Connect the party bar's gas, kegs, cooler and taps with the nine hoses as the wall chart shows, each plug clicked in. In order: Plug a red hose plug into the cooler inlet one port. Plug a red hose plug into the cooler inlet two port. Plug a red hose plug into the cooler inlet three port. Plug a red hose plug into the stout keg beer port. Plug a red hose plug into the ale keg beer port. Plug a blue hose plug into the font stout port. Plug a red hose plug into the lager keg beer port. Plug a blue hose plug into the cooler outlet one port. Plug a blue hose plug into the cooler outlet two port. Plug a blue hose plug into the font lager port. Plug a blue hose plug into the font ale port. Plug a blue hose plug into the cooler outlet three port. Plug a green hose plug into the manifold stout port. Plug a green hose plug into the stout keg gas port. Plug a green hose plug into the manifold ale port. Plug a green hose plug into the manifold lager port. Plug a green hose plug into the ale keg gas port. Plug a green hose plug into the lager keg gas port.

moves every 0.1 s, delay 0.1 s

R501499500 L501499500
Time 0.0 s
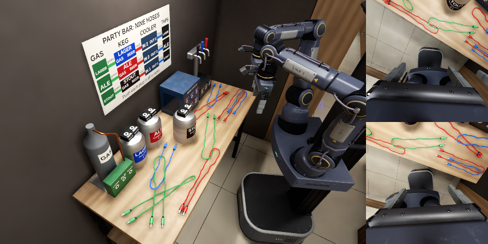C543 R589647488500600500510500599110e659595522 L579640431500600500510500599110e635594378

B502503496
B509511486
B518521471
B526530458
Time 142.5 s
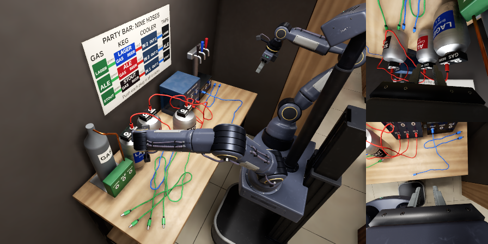C543 R605650518477597513551500586031e684605469 L460679424493564576400495495031e532613353

L511509492493517504500
L510509492493517505500
L508510491494517506500
L507510491495517506500
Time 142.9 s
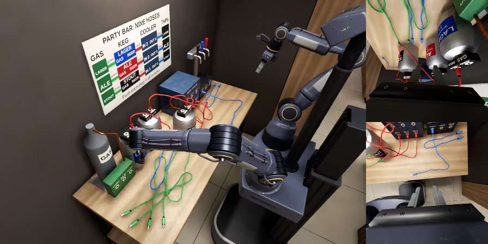C543 R605650518477597513551500586031e684605469 L465683421507572569403489521031e530615354

L506510491495518505500
L505510492495518505500
L504510491496518506500
L504509491496518506500
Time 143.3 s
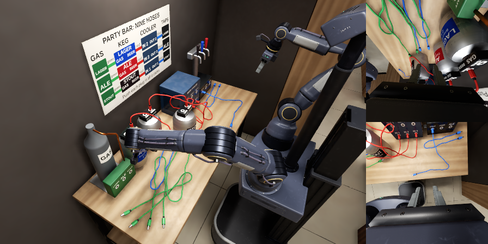C543 R605650518477597513551500586031e684605469 L467688417519579559415484550031e525619356

L504509491496518506500
L502509492497517505500e491510501
L501510491498518505500
L501510491497518505500
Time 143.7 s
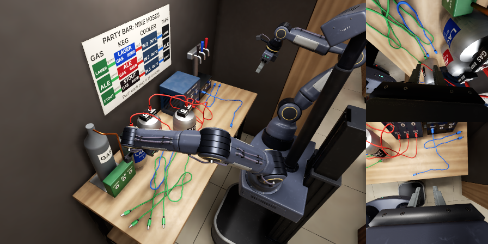C543 R605650518477597513551500586031e684605469 L468693413527583549433480571031e522623357

L501509492497518505500
L501509492498518505500
L500509490498518505500
L499509491498518505500
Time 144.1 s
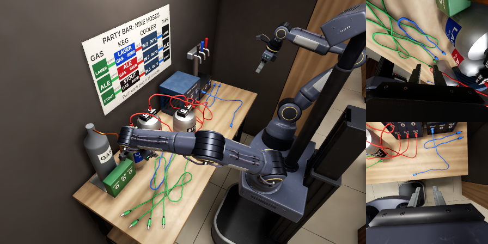C543 R605650518477597513551500586031e684605469 L468696410532587539453479586031e519626359

L499509492498517505500
L500505495498511503500
L501501498499504501500
hold
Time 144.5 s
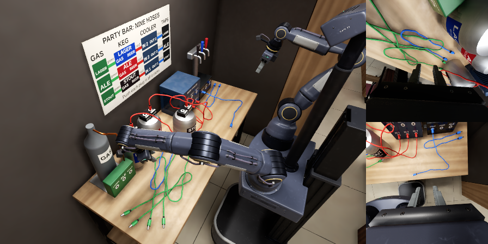C543 R605650518477597513551500586031e684605469 L467700407534590529476479595031e517628361

hold
L500503496499507502500
L499507493499515504500
L498509492498518505500
